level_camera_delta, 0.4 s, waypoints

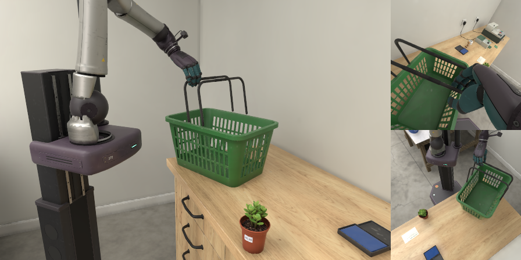R -6 134 1164, 23 95 23, 70 0 -72, 21, tips 15 28 124, 21 65 125, 4 64 126, -13 65 122, -27 68 109. Camera 527, 0 28 96, 100 0 0

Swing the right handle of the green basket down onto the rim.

R511494511497500502486t500506500i500492500m500493500r500493500l500492500
